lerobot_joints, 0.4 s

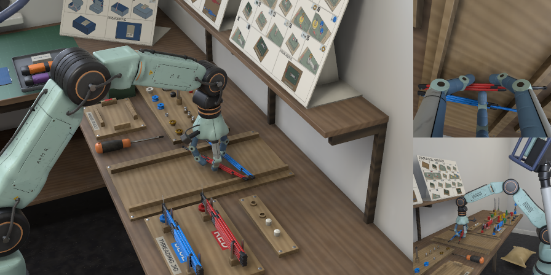R joints -14 21 80 -4 65 -70, 546 126 23, 1 0 -100, 8 100 0, 31, tips 0 -24 146, 20 11 146, -21 12 147. Torso joints 25. Base. Camera 73 -1149 952, 29 80 -53, 93 -36 -4
{"j1.pos": -14.3, "j2.pos": 20.8, "j3.pos": 80.2, "j4.pos": -4.2, "j5.pos": 65.0, "j6.pos": -69.6, "grip.pos": 22, "thumb_x.pos": 0.0, "thumb_y.pos": -24.1, "thumb_z.pos": 146.2, "index_x.pos": 20.1, "index_y.pos": 11.3, "index_z.pos": 146.3, "middle_x.pos": -20.6, "middle_y.pos": 12.4, "middle_z.pos": 146.9, "t1.pos": 25.3, "forward.pos": 0.0, "left.pos": 0.0, "turn_left.pos": 0.0}

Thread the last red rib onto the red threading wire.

{"j1.pos": -14.3, "j2.pos": 20.8, "j3.pos": 80.3, "j4.pos": -4.4, "j5.pos": 64.9, "j6.pos": -69.4, "grip.pos": 15, "thumb_x.pos": 0.0, "thumb_y.pos": -20.1, "thumb_z.pos": 146.2, "index_x.pos": 16.1, "index_y.pos": 9.3, "index_z.pos": 146.3, "middle_x.pos": -15.6, "middle_y.pos": 9.4, "middle_z.pos": 145.9, "t1.pos": 25.3, "forward.pos": -0.1, "left.pos": 0.0, "turn_left.pos": 0.0}
